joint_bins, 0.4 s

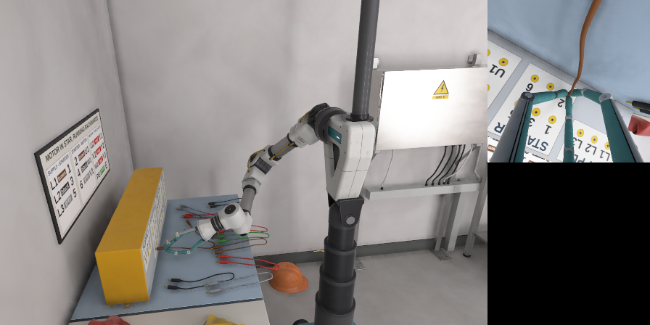R joints 43 35 -90 98 -26 -65 12, 670 -84 906, 91 1 -41, -1 100 1, 4, tips 0 -9 199, 6 3 200, -8 5 200. Torso joints 464. Base. Camera 477 1030 1675, -10 -93 -36, -99 11 -3

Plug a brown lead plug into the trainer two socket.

129 128 129 127 129 129 128 56 128 141 121 112 119 117 143 119 117 128 128 128 128
